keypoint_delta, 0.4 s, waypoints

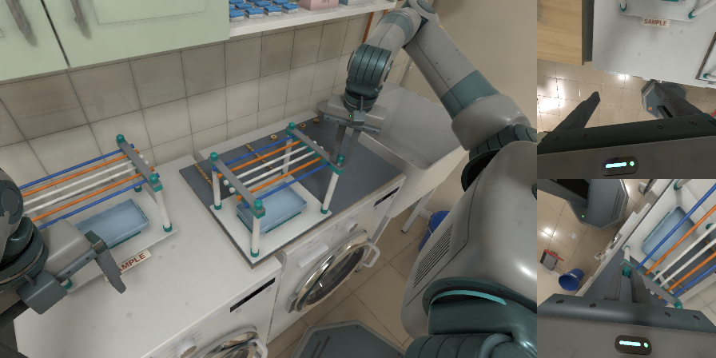R 227 484 592, 5 99 11, -92 0 39, 19. L -253 472 162, 0 100 0, 58 0 82, 128. Base. Camera 736, 5 70 71, 100 -7 0

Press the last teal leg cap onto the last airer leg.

R501503501482500508516500494 L500500500500500500500500500 B500500500
